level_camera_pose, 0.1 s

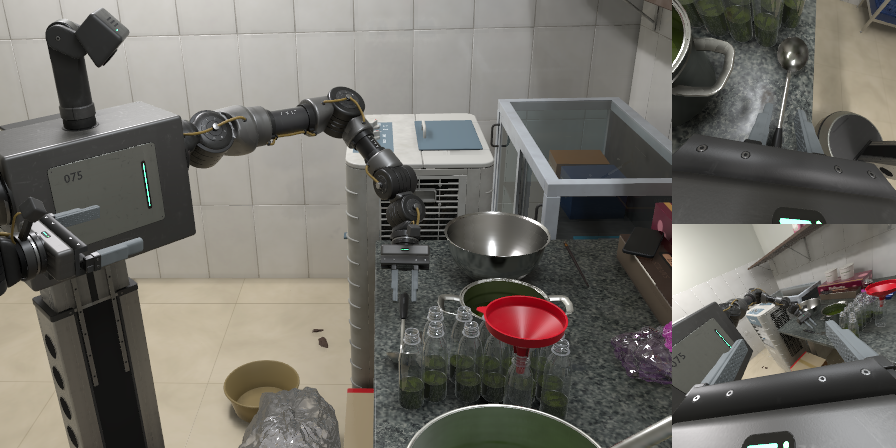R -361 453 984, 68 7 73, 72 17 -68, 110. L 128 825 1374, -7 69 -72, -99 0 10, 31. Camera 1728, -1 42 91, 100 3 0
R410613496568507573572517432110 L532706594493569428401500510031

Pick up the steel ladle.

L532709593493569428401500510031
